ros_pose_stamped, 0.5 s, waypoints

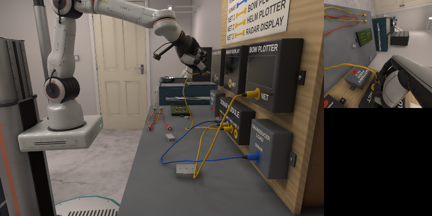R 693 -43 1106, 76 -13 -64, 8 99 -12, 2, tips 25 49 154, 26 81 156, 9 64 89, -14 62 79, -31 60 72. Base. Camera 448 -959 1175, 5 97 -23, 100 -5 -1
pose: {position: {x: 0.6934, y: -0.0434, z: 1.1062}, orientation: {x: 0.010, y: 0.904, z: -0.070, w: 0.421}}
gripper: {position: 0.0019}
thumb: {thumb_x: 0.0252, thumb_y: 0.0491, thumb_z: 0.1541}
index: {index_x: 0.0260, index_y: 0.0807, index_z: 0.1561}
middle: {middle_x: 0.0088, middle_y: 0.0639, middle_z: 0.0886}
ring: {ring_x: -0.0143, ring_y: 0.0617, ring_z: 0.0791}
little: {little_x: -0.0312, little_y: 0.0596, little_z: 0.0718}
base: {forward: 0.0000, left: 0.0000, turn_left: 0.000}

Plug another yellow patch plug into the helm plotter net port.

pose: {position: {x: 0.7116, y: -0.0418, z: 1.0855}, orientation: {x: -0.001, y: 0.911, z: -0.065, w: 0.407}}
gripper: {position: 0.0000}
thumb: {thumb_x: 0.0267, thumb_y: 0.0573, thumb_z: 0.1504}
index: {index_x: 0.0273, index_y: 0.0735, index_z: 0.1524}
middle: {middle_x: 0.0088, middle_y: 0.0645, middle_z: 0.0879}
ring: {ring_x: -0.0145, ring_y: 0.0620, ring_z: 0.0788}
little: {little_x: -0.0307, little_y: 0.0599, little_z: 0.0713}
base: {forward: 0.0000, left: -0.0001, turn_left: 0.000}
